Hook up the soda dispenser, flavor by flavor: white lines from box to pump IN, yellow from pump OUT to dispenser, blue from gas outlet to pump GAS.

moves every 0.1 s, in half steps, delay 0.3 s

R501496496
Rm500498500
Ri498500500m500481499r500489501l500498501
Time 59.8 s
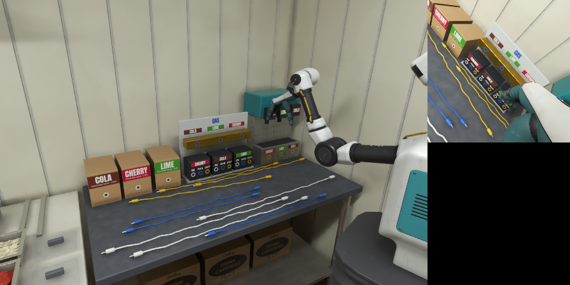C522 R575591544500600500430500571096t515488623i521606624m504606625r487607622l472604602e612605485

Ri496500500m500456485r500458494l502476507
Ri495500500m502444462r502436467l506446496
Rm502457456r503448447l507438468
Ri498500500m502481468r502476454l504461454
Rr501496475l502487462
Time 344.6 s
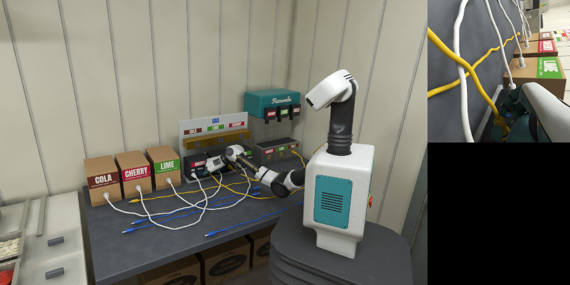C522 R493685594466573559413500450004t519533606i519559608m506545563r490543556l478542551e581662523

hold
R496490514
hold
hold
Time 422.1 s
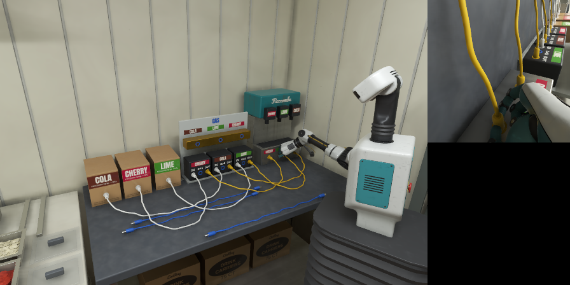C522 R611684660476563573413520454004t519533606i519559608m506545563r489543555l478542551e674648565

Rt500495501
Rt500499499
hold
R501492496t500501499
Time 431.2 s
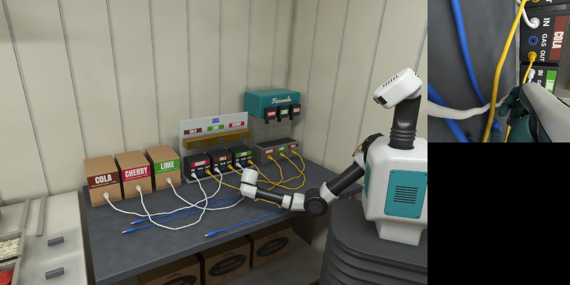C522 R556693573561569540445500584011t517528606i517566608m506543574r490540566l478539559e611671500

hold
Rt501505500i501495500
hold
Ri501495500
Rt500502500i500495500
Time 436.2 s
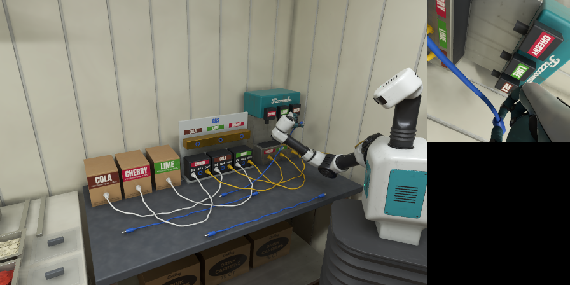C522 R625616620590522538463494593004t518533606i518559609m506545563r490542556l478542551e646652554

R535386499503498491500
R534386494502498493500
R532386490501496497500
R531394486500496500500
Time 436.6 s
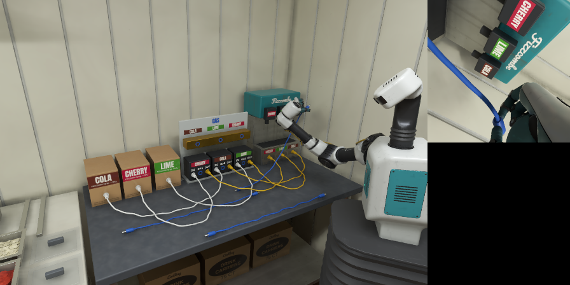C522 R632594623591512539461495592004t518533606i518559609m506545563r490542556l478542551e647642561

R528400483500496500500
R525408479502496499500
R522414478502496499500
R522416478500496500500
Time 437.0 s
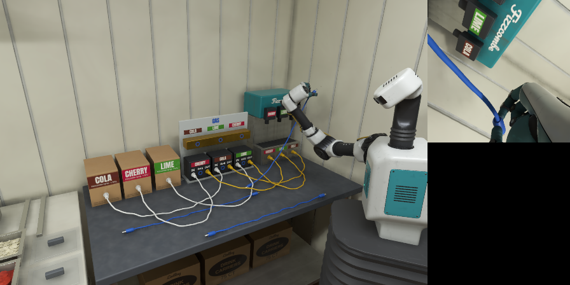C522 R639573622591510541459496591004t518533606i518559609m506545563r490542556l478542551e641631564

R522420478
R522422476500496500500
R523424474
R526426471
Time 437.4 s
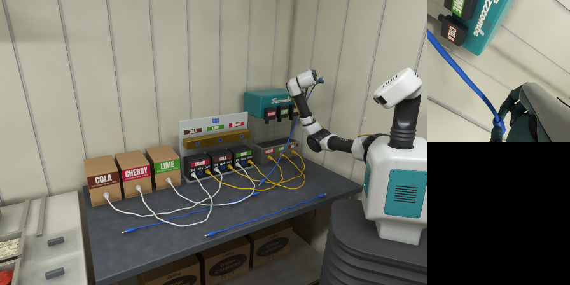C522 R643556618590510543457496590004t518533606i518559609m506545563r490542556l478542551e631621564

R529430466500496500500
R532436461502496499500
R536440455502496499500
R540450447504498499500
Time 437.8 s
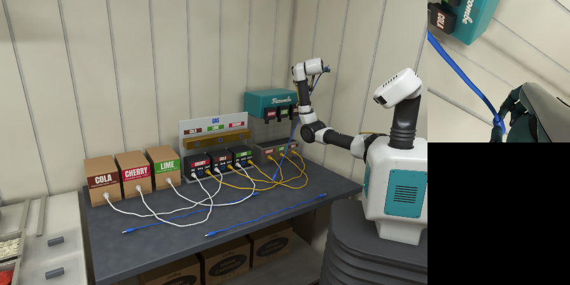C522 R648542614589510545456496590004t518533606i518559609m506545563r490542556l478542551e621609561

R543460442504498501500
R547474437504496501500
R546484435504496499500
R543494438504498499500
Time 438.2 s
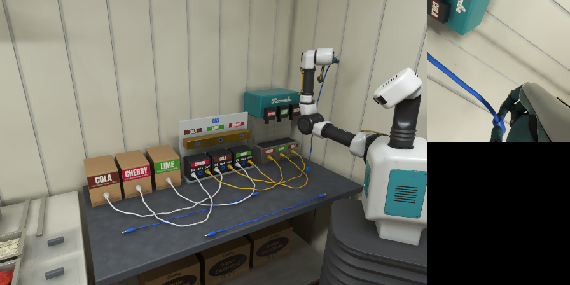C522 R654531606588510547453495588004t518533606i518559609m506545563r490542556l478542551e616599559

R536500447504498499500
R528500457
R521500468502498499500
R512498479
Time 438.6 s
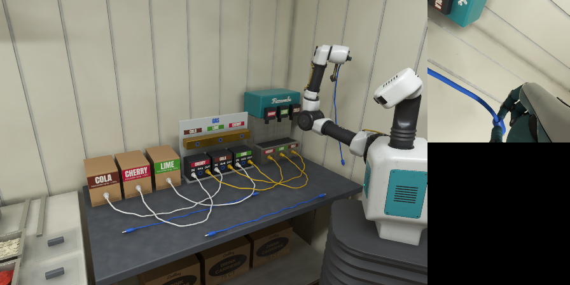C522 R663528595587508549451493587004t518533606i518559609m506545563r490542556l478542551e615594558

hold
R503496495501502502500
hold
hold
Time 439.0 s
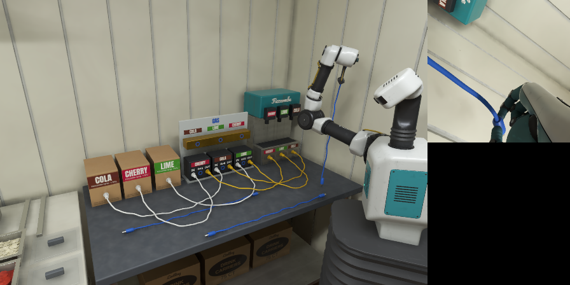C522 R667529589586507551450492586004t518533606i518559609m506545563r490542556l478542551e615594558

hold
hold
hold
hold
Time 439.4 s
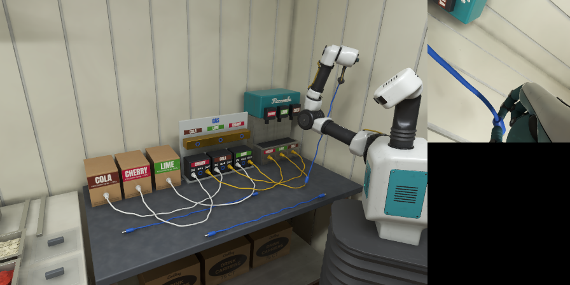C522 R667529589586507550450492586004t518533606i518559609m506545563r490542556l478542551e615593558

hold
hold
hold
hold
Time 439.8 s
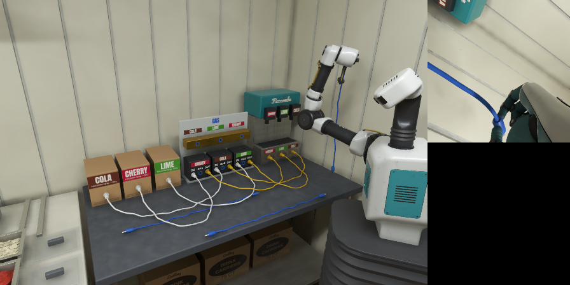C522 R667529589586507550451492587004t518533606i518559609m506545563r490542556l478542551e615593558

hold
hold
hold
hold
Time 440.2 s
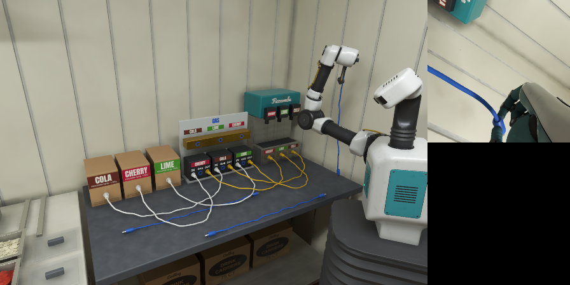C522 R667529589586507550451492587004t518533606i518559609m506545563r490542556l478542551e615593558

hold
hold
hold
hold
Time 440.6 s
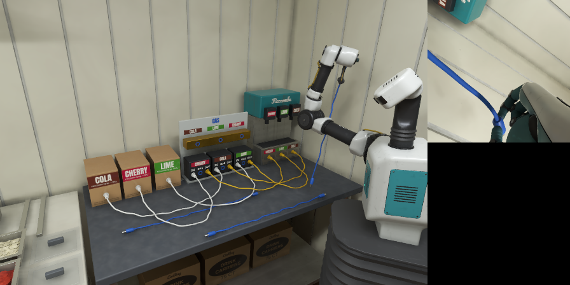C522 R667529589586507550451492587004t518533606i518559609m506545563r490542556l478542551e615593558

hold
hold
hold
hold
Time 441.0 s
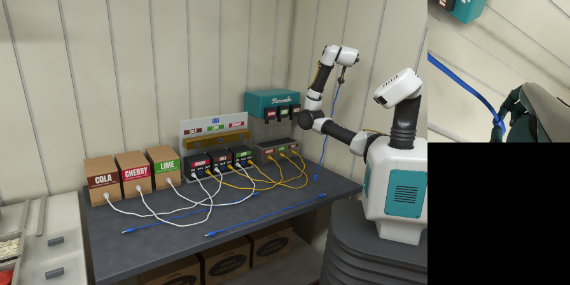C522 R667529589586507550451492587004t518533606i518559609m506545563r490542556l478542551e615593558

hold
hold
hold
hold
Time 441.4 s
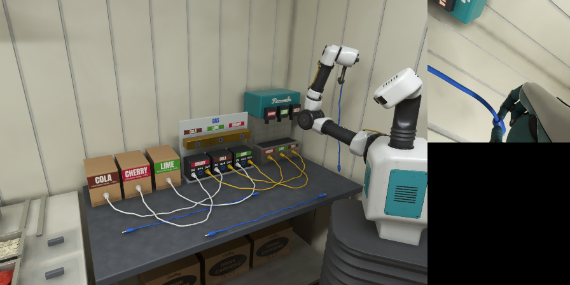C522 R667529589586507550451492587004t518533606i518559609m506545563r490542556l478542551e615593558

hold
hold
hold
hold
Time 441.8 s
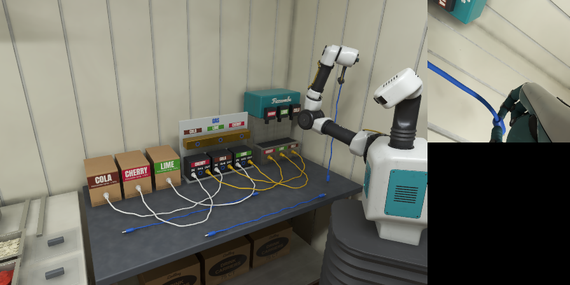C522 R667529589586507550451492587004t518533606i518559609m506545563r490542556l478542551e615593558

hold
hold
hold
hold
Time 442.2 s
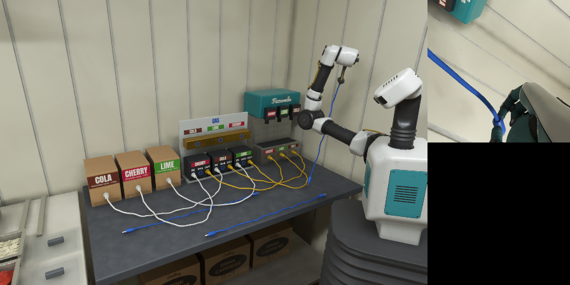C522 R667529589586507550451492587004t518533606i518559609m506545563r490542556l478542551e615593558

hold
hold
hold
hold
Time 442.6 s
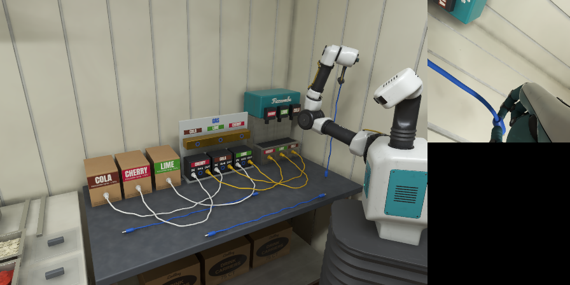C522 R667529589586507550451492587004t518533606i518559609m506545563r490542556l478542551e615593558

Rt503518490r500501500
hold
hold
hold
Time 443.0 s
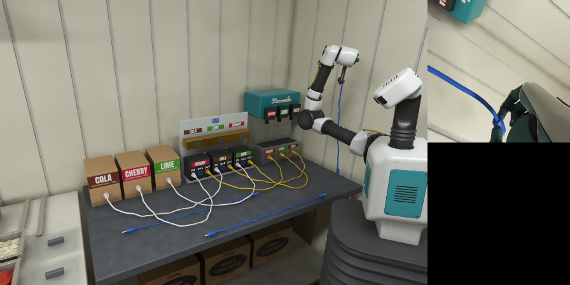C522 R667529589586507550451492587004t518533606i518559609m506545563r490542556l478542551e615593558

hold
hold
hold
hold
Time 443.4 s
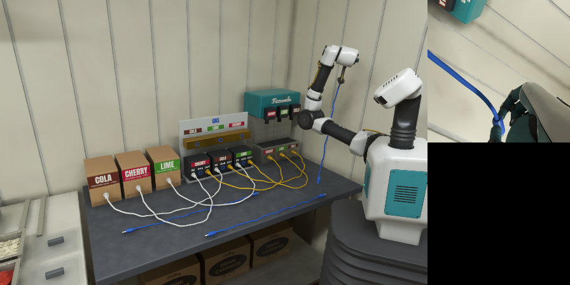C522 R667529589586507550451492587004t520533606i518559609m506545563r490543556l478542551e615593558

hold
hold
hold
hold
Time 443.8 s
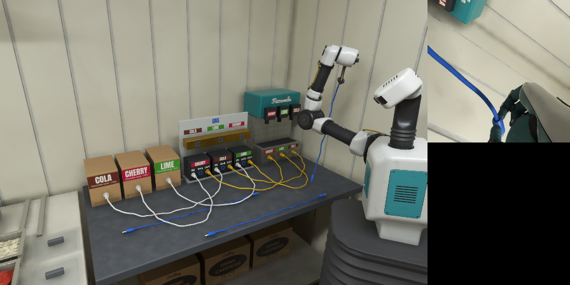C522 R667529589586507550451492587004t520533606i518559609m506545563r490543556l478542551e615593558

hold
hold
hold
hold
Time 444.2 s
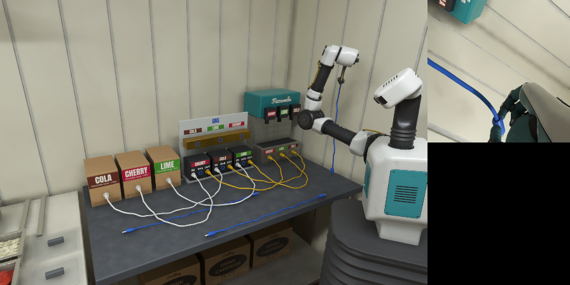C522 R667529589586507550451492587004t520533606i518559609m506545563r490543556l478542551e615593558

hold
hold
hold
Rt500518490
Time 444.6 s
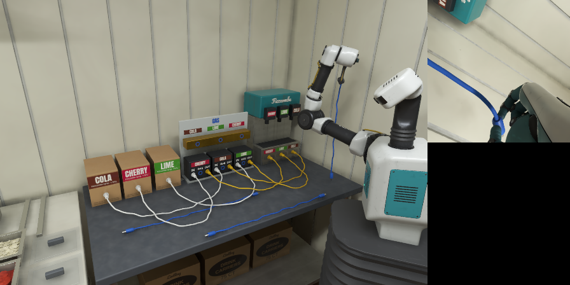C522 R667529589586507550451492587004t520533606i518559609m506545563r490543556l478542551e615593558

hold
hold
hold
hold
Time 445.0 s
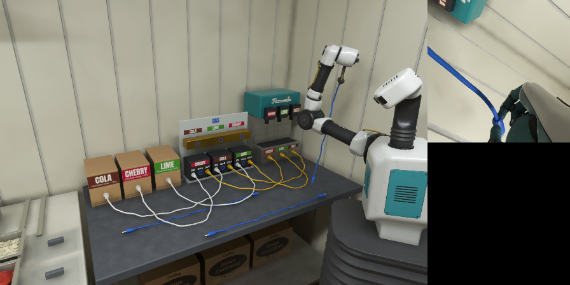C522 R667529589586507550451492587004t520533606i518559609m506545563r490543556l478542551e615593558

hold
hold
hold
hold
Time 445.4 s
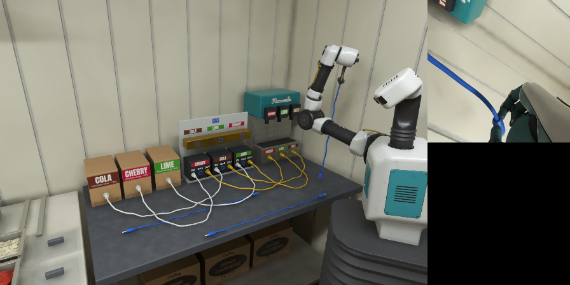C522 R667529589586507550451492587004t519533606i518559609m506545563r490543556l478542551e615593558

hold
hold
hold
hold
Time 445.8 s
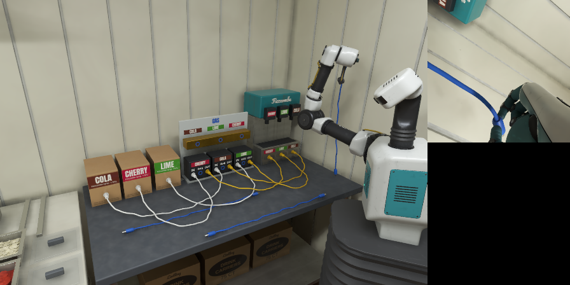C522 R667529589586507550451492587004t519533606i518559609m506545563r490543556l478542551e615593558

hold
hold
hold
hold
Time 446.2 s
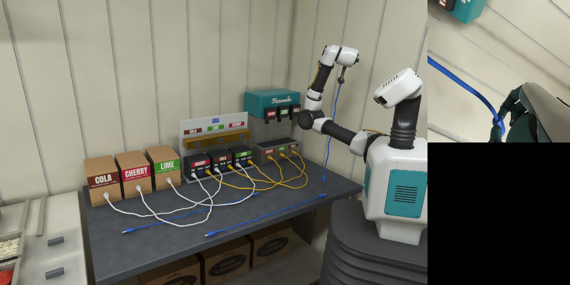C522 R667529589586507550451492587004t519533606i518559609m506545563r490543556l478542551e615593558

hold
hold
hold
hold
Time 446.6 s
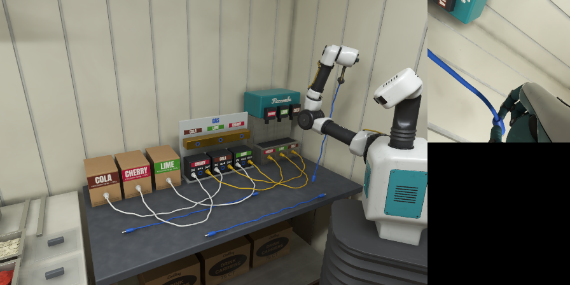C522 R667529589586507550451492587004t519533606i518559609m506545563r490543556l478542551e615593558

hold
hold
hold
hold
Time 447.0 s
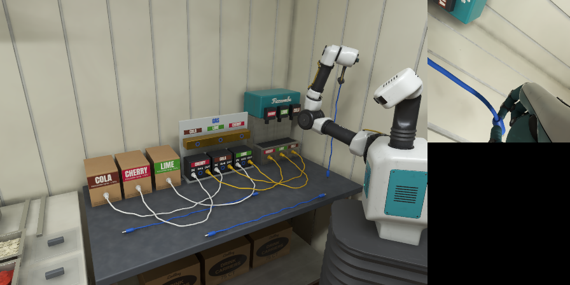C522 R667529589586507550451492587004t519533606i518559609m506545563r490543556l478542551e615593558

hold
hold
hold
hold
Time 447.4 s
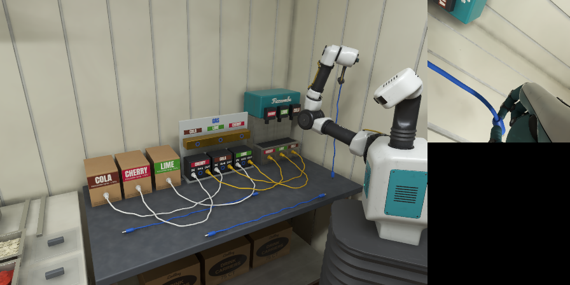C522 R667529589586507550451492587004t519533606i518559609m506545563r490543556l478542551e615593558

hold
hold
hold
hold
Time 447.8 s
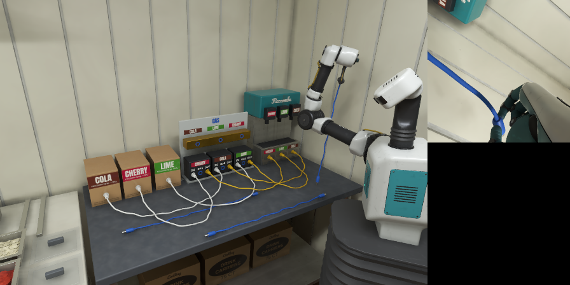C522 R667529589586507550451492587004t519533606i518559609m506545563r490543556l478542551e615593558

hold
hold
hold
hold
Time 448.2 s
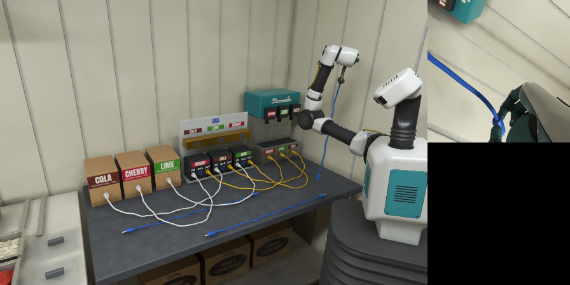C522 R667529589586507550451492587004t519533606i518559609m506545563r490543556l478542551e615593558

hold
hold
hold
hold
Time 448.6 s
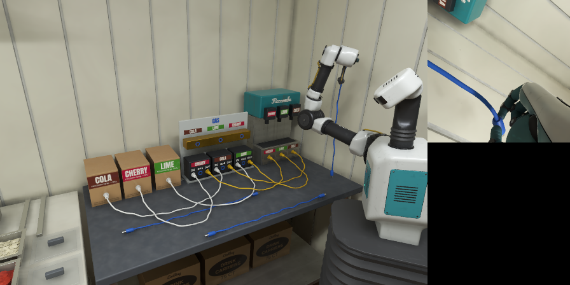C522 R667529589586507550451492587004t519533606i518559609m506545563r490543556l478542551e615593558

hold
hold
hold
hold
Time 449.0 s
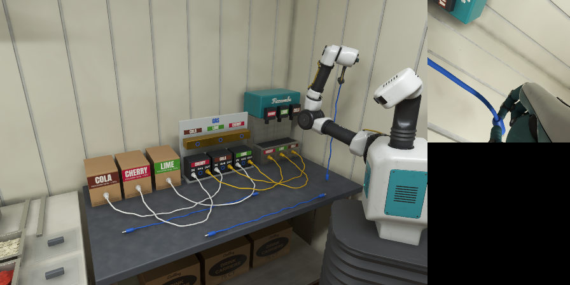C522 R667529589586507550451492587004t519533606i518559609m506545563r490543556l478542551e615593558

hold
hold
hold
hold
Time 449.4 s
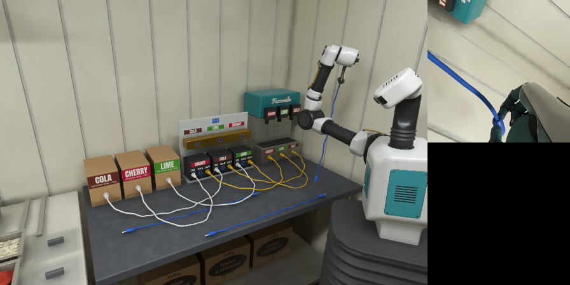C522 R667529589586507550451492587004t519533606i518559609m506545563r490543556l478542551e615593558

R502518508
R497544518500498500500
R474566523498496501500
R447574519496492501500
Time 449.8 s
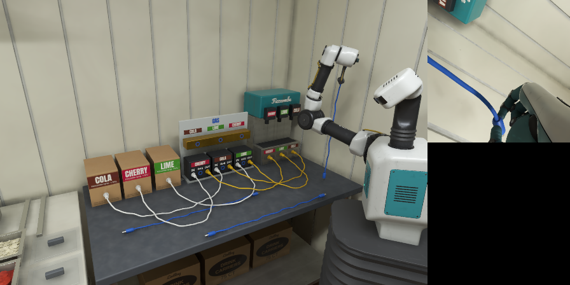C522 R667529589586507550451492587004t519533606i518559609m506545563r490543556l478542551e615593558

R421574508496488501500
R410568501497486503500
R405562497495486504500
R406560496494486502500
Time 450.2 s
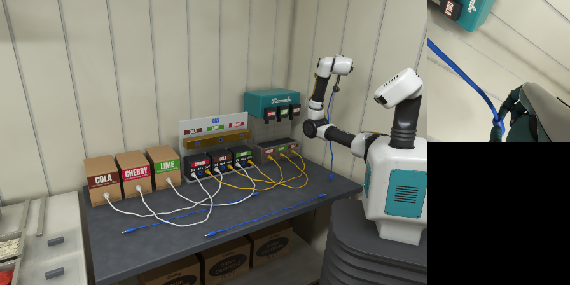C522 R662540593585507552448493585004t519533606i518559609m506545563r490543556l478542551e625608564

R407560498494486502500
R408562500494484502500
R410564499494484502500
R411568497492484502500
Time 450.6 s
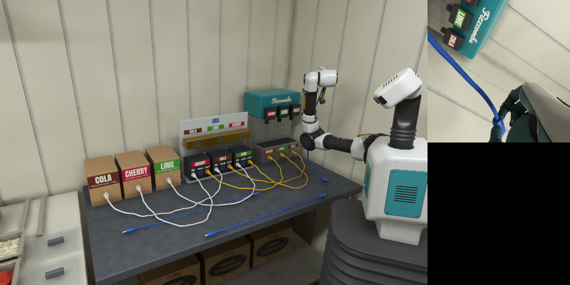C522 R644554594580510560440494580004t519533606i518559609m506545563r490543556l478542551e621621560

R413570498490482501500
R415572498485480500500t500518489
R420574498484476501500
R422576500481474500500
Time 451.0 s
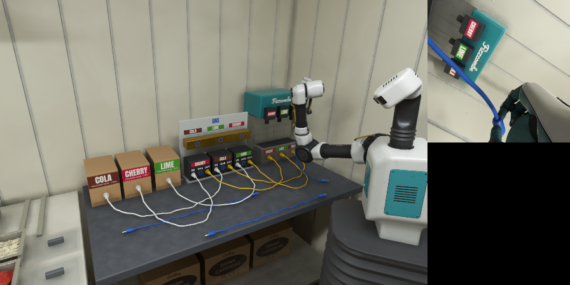C522 R625568595573513567432497574004t519533606i518559609m506545563r490543556l478542551e614633551

R425576501479474500500
R425580501479474500500
R426580498479474500500
R429578500479472500500
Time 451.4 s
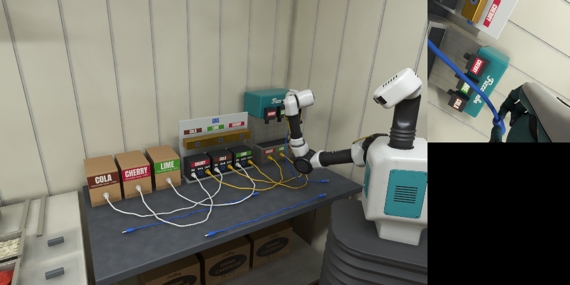C522 R608583596562521576422504562004t518533606i518559609m506545563r490543556l478542551e612643544

R427580500479472500500
R427580502479474500500
R425582503479474500500
R427580502479472500500
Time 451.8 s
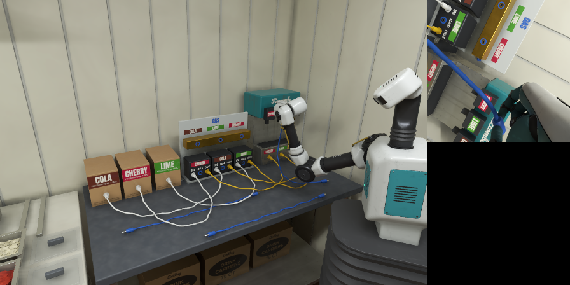C522 R593600597548532582412512546004t518533606i518559609m506545563r490543556l478542551e613651538

R432584503479472500500
R437584507479472500500
R443590512479472500500
R448594514479470500500
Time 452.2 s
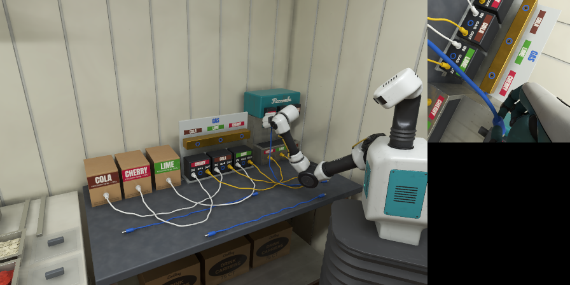C522 R577617598533544584406518528004t518533606i518559609m506545563r490543556l478542551e616657535

R459594517480468502500
R467594521480464504500
R476592524481464506500
R483592526481464506500
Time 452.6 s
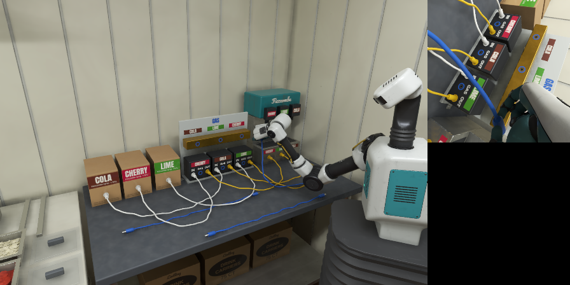C522 R565636600518555581403521507004t518533606i518559609m506545563r490543556l478542551e623661536

R486594530481462506500
R487594531483462505500
R484594536483466505500
R483588539487472504500
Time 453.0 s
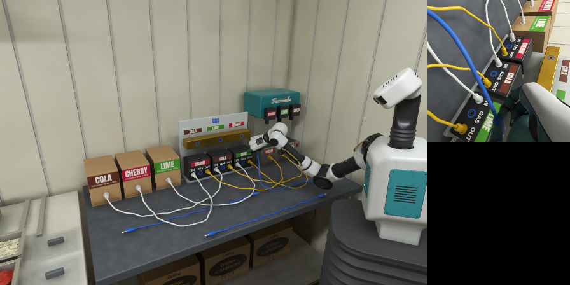C522 R558656605498566575403518481004t518533606i518559609m506545563r490543556l478542551e638662543

R482570537490482503500
R486548530
R491522518501496502500
hold
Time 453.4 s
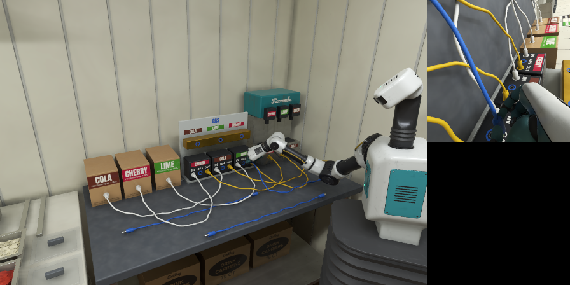C522 R554676611481574564410512458004t518533606i518559609m506545563r490543556l478542551e645659548

hold
hold
R501496497
hold
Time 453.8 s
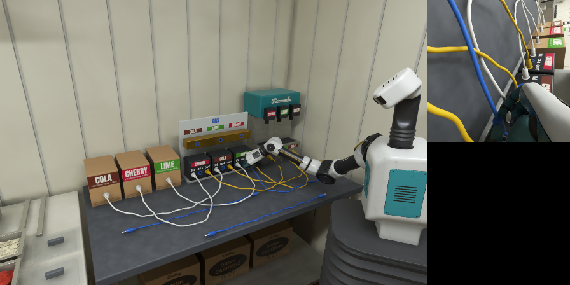C522 R552683616477575562412511454004t518533606i518559609m506545563r490543556l478542551e642659548

hold
R498496501
R497496503
R495498506
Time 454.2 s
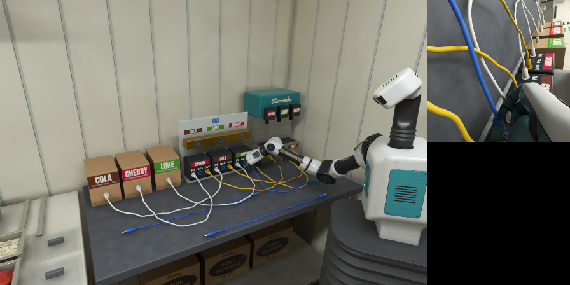C522 R552683616477575562412511454004t518533606i518559609m506545563r490543556l478542551e642659548

R495498506499498498500
R495498506
R495496506
R497498505
